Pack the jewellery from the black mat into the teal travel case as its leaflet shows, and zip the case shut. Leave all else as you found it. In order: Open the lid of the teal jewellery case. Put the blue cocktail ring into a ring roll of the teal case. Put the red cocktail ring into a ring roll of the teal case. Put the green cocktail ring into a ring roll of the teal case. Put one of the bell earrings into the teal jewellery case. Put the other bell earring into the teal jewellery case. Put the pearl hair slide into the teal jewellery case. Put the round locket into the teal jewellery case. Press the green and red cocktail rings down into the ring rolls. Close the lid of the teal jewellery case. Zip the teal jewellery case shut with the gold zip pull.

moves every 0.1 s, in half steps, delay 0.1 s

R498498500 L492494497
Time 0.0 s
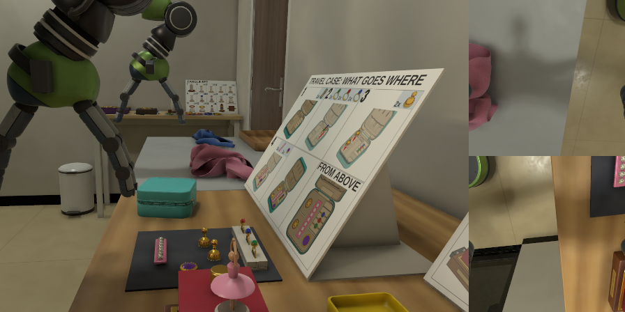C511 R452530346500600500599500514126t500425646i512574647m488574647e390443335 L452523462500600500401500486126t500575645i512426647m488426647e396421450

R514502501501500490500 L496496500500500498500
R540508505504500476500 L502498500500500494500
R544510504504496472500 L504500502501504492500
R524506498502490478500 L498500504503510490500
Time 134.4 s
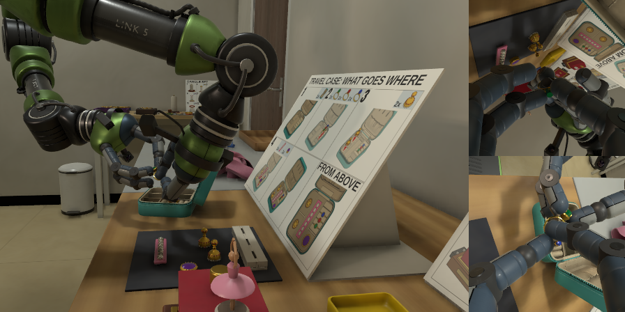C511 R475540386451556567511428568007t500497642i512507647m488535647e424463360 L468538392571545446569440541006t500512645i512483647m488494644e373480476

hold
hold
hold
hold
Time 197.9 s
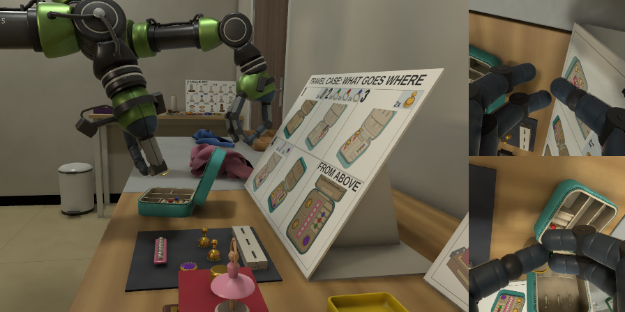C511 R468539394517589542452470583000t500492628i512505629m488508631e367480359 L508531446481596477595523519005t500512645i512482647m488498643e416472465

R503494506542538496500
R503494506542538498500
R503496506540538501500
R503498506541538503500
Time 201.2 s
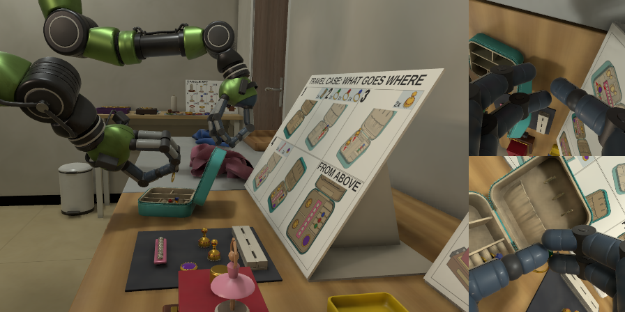C511 R477539404589536527545425451000t500492628i512505629m488508631e357479355 L495533446482587454594529517005t500512645i512482647m488498643e401477470

R505504509533538524500 L444508471466494502500
R505504509533536524500 L453508464470494502500
R505506509533534524500 L458508459472494502500
R503508508531532522500 L465506462476496501500
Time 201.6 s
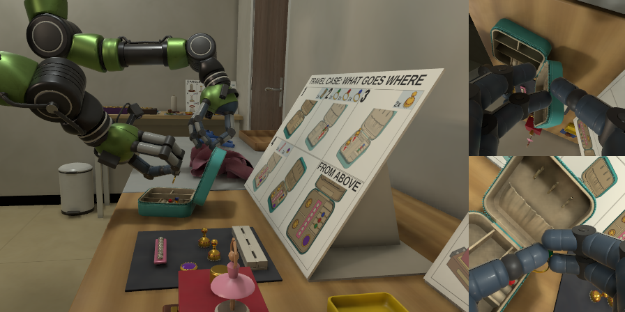C511 R477540405589544516541441430000t500492628i512505629m488508631e358479355 L487534442482577439594532514005t500512645i512482647m488498643e394479470

R499514506524526517500 L472504469482498500500
R493518505518518514500 L479502479486498502500
R488524504511510507500 L488500487
R488524502
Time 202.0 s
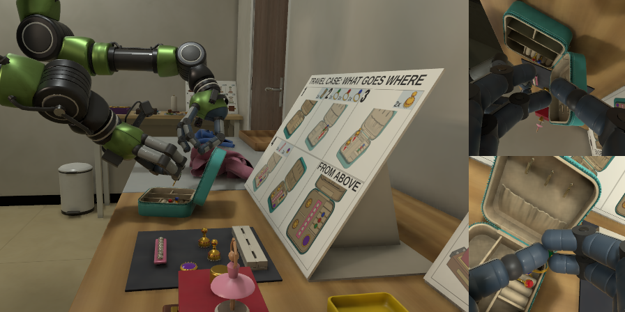C511 R478543406585552509534459415000t500492628i512505629m488508631e360479356 L481535436483569430593535512005t500512645i512482647m488498643e389479470

R488522500
R490516499
R494508501500500500500
R496504501
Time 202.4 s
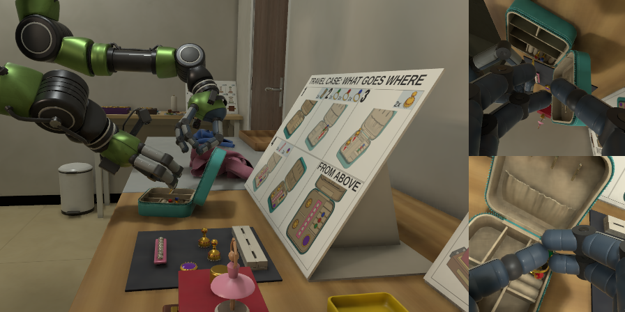C511 R476547406585552509533461414000t500492628i512505629m488508631e360479356 L481535435483568429593535512005t500512645i512482647m488498643e389479470

hold
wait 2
R498500500500502500500
R498502500500506500500
R498506500502508500500
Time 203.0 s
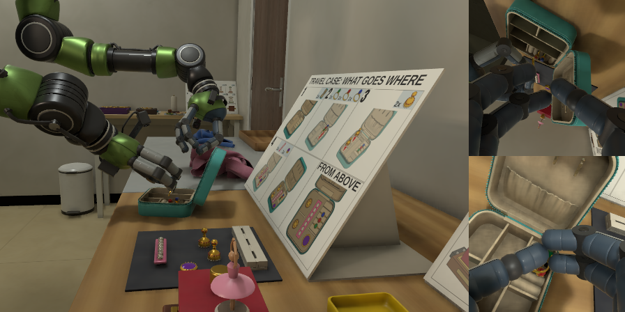C511 R476548406585552508533461414000t500492628i512505629m488508631e360479355 L481535435483568429593536512005t500512645i512482647m488498643e389479470

R498510500502510500500
R498510498502508500500
R496510499500506500500
R494510499
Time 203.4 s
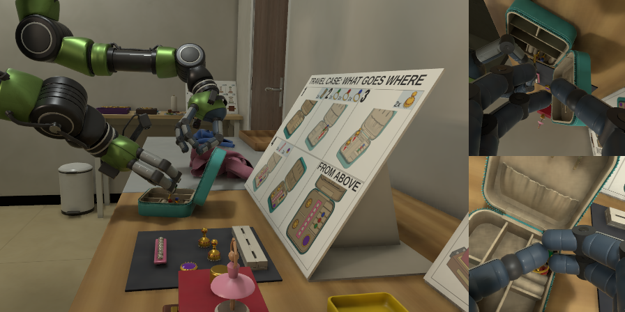C511 R476549406585552504528462412000t500492628i512505629m488508631e361479355 L481535435483568429593535512005t500512645i512482647m488498643e389479470

R494508501
R494508501
R494506501
R494506499
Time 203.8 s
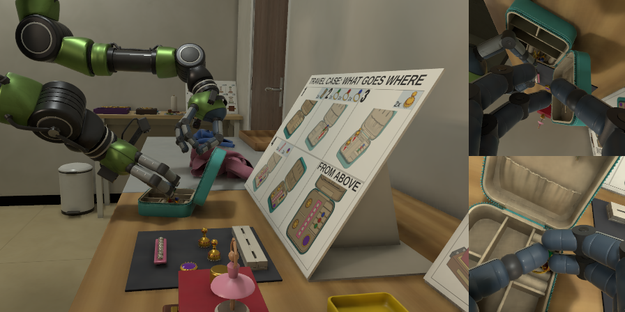C511 R475551406585552503527461412000t500492628i512505629m488508631e361479355 L481535435483568429593535512005t500512645i512482647m488498643e389479470

R494506499
R494506499
hold
R496506501
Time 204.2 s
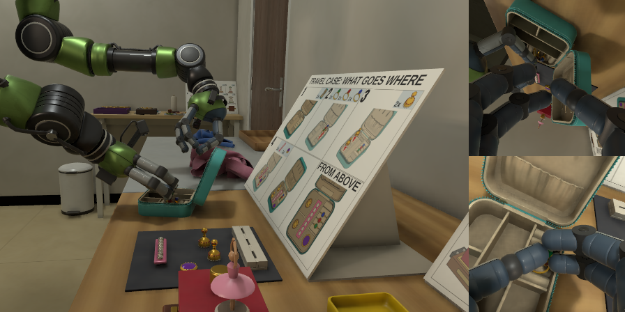C511 R474552406585552503527461412000t500492628i512505629m488508631e361479355 L481535435483568429593535512005t500512645i512482647m488498643e389479470

hold
hold
hold
hold
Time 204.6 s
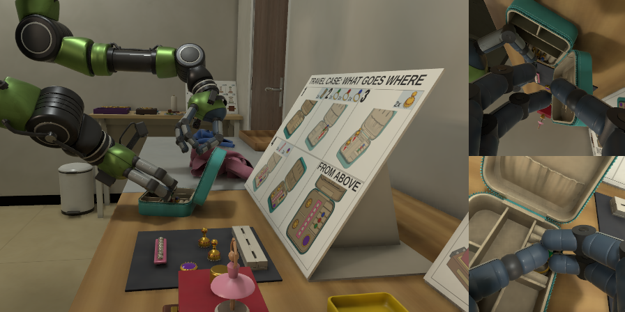C511 R474553406585553503527461412000t500493628i512505629m488508631e361479355 L481535435483568429593536512005t500512645i512482647m488498643e389479470

hold
Rm500497498
Rt500501500m500499500
Rt500498500i500502500m500502500
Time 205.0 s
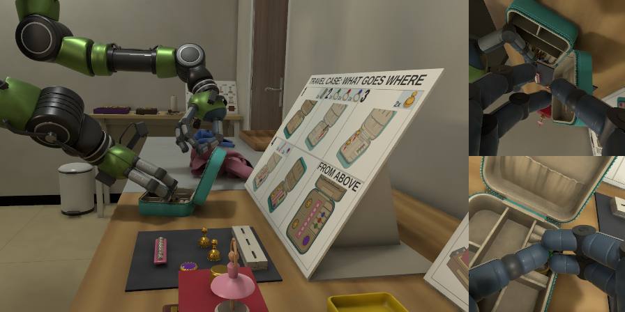C511 R474553406585553503527461412000t500493628i512505629m488508631e361479355 L481535435483568429593535512005t500512645i512482647m488498643e389479470

Rt500497500i500503500m500503500
Rt500495500i500505500m500505500
Rm500504500
hold
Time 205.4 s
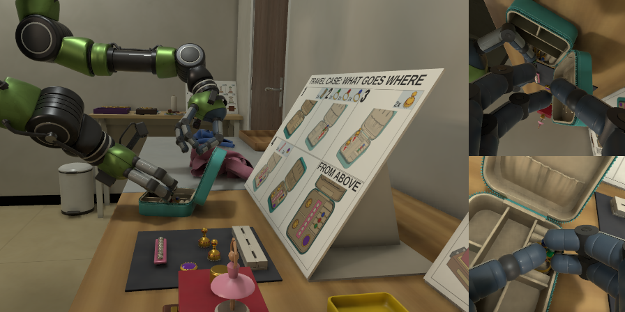C511 R474553406585553503527461412003t500489628i512508629m488511631e361479355 L481535435483568429593536512005t500512645i512482647m488498643e389479470

Rm500502500
hold
R498498500i500501500
Rt500500501i500502501m500499500
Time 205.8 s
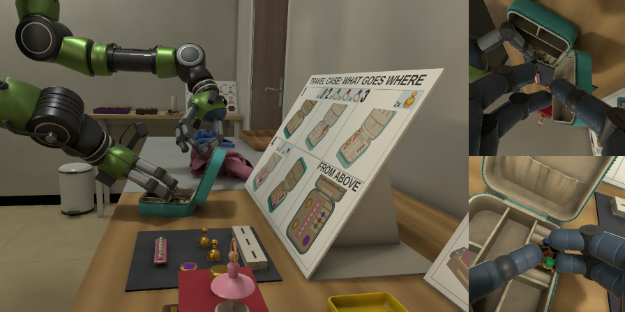C511 R474553406585553503527461412007t500488628i512510630m488513631e361479355 L481535435483568429593535512005t500512645i512482647m488498643e389479470

R498496500t500499501
hold
hold
Ri500501500
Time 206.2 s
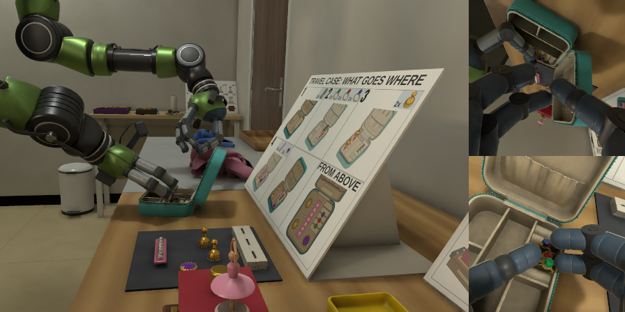C511 R474552406585553503527461412008t500487629i512512630m488513631e361479355 L481535435483568429593535512005t500512645i512482647m488498643e389479470

hold
hold
hold
hold
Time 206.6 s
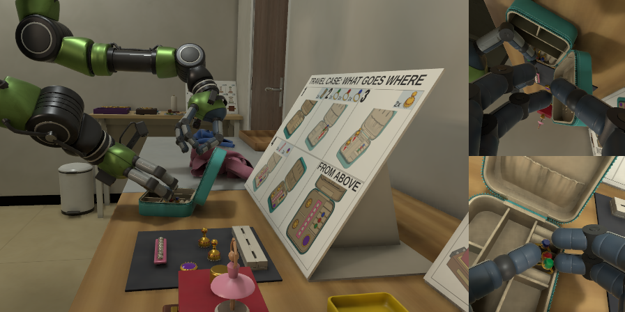C511 R474552406585553503527461412008t500487629i512512630m488512631e361479355 L481535435483568429593536512005t500512645i512482647m488498643e389479470

hold
hold
hold
hold
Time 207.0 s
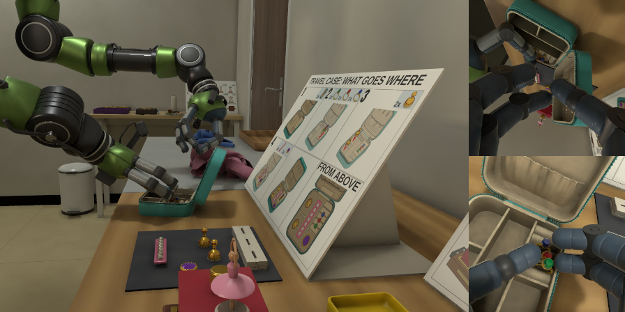C511 R474552406585553503527461412008t500487629i512512630m488512631e361479355 L481535435483568429593535512005t500512645i512482647m488498643e389479470

hold
hold
hold
hold
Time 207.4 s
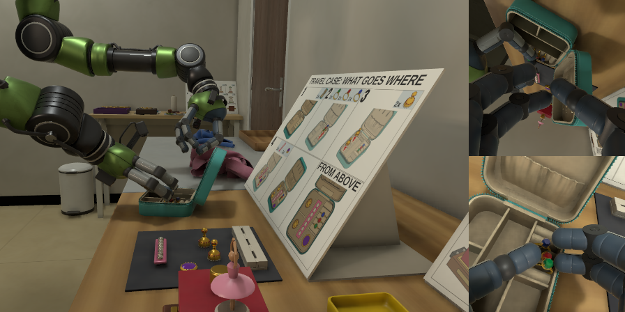C511 R474552406585553503527461412008t500487629i512512630m488512631e361479355 L481535435483568429593535512005t500512645i512482647m488498643e389479470

hold
hold
hold
hold
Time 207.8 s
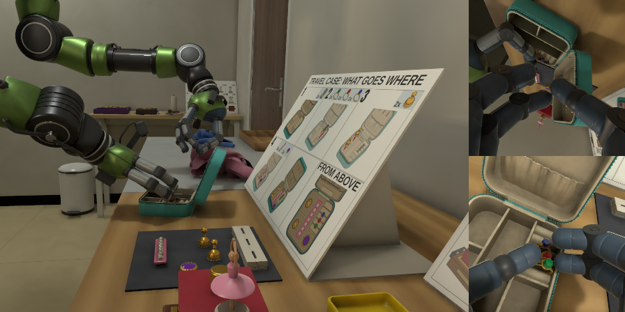C511 R474552406585553503527461412008t500487629i512512630m488512631e361479355 L481535435483568429593535512005t500512645i512482647m488498643e389479470

R498496498t500498500i500502500m500502499
R498494498
R500488498
R502480500m500501500
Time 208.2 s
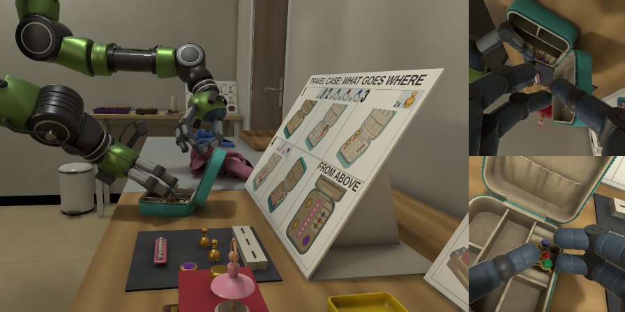C511 R474552406585552503527461412012t500485629i512514630m488514630e361479355 L481535435483568429593536512005t500512645i512482647m488498643e389479470

R504466497
R504454497496496499500
R500448498491490493500
R496452499483482490500
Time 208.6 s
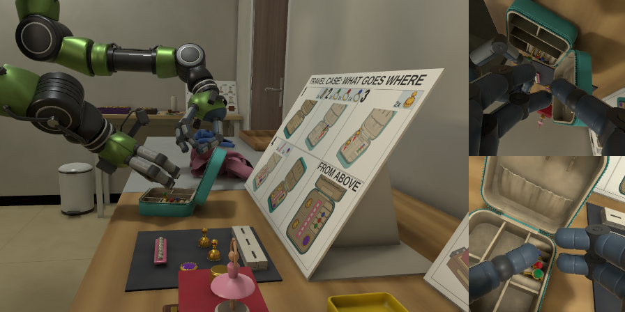C511 R475545406586552504529459413012t500485629i512514630m488514630e359479354 L481535435483568429593536512005t500512645i512482647m488498643e389479470

R492464499474472485500
R492478497467464482500
R490490497465460478500
R488494498463458479500
